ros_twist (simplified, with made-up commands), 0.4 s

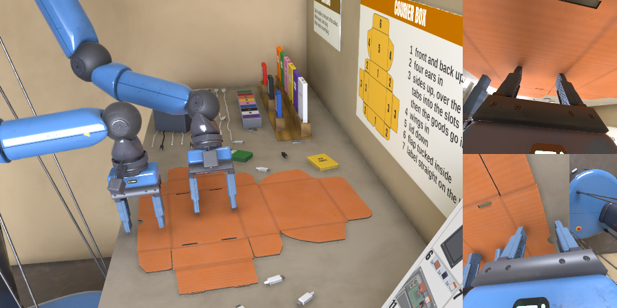R 393 -150 24, 6 2 -100, -99 -13 -6, 59. L 530 -77 20, 12 -53 -84, 98 21 0, 69. Base. Camera 681 -1030 557, -10 91 -40, 99 8 -6

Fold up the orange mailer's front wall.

right_twist: {linear: {x: 0.046, y: 0.017, z: -0.026}, angular: {x: -0.01, y: -0.01, z: 0.09}}
right_gripper: {position: 0.059}
left_twist: {linear: {x: 0.000, y: 0.000, z: 0.000}, angular: {x: 0.00, y: 0.00, z: 0.00}}
left_gripper: {position: 0.070}
cmd_vel: {linear: {x: -0.001, y: 0.000}, angular: {z: -0.002}}
